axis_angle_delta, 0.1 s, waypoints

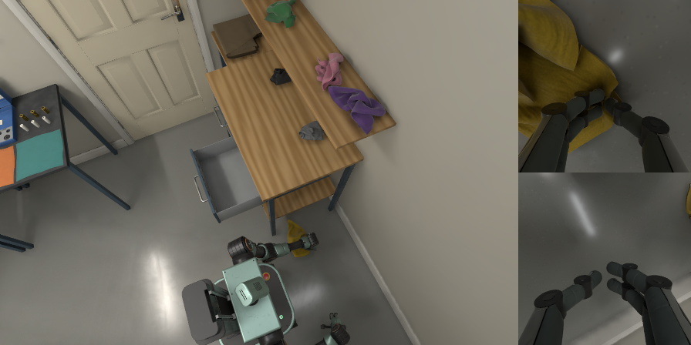R 413 -240 257, 13 23 -97, 32 91 26, 5, tips 0 -12 145, 12 11 146, -12 10 146. L 498 215 20, 0 0 -100, 75 -67 0, 0, tips 0 8 146, 12 -8 147, -12 -9 147. Base. Camera 138 -121 2148, 10 43 -90, 93 -36 -6

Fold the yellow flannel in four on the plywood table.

right position: 0.0 0.0 0.0; rotation: 0.79 -0.03 0.61 0.2; gripper: 0.5; thumb: 0.0 0.0 0.0; index: 0.0 0.0 0.0; middle: 0.0 -0.1 0.0
left position: -0.1 0.0 0.4; rotation: 0.00 0.10 -1.00 0.5; thumb: 0.0 -2.4 -1.4; index: 0.0 1.9 -1.0; middle: 0.0 1.9 -1.0
base: 0.0 -0.1 0.0
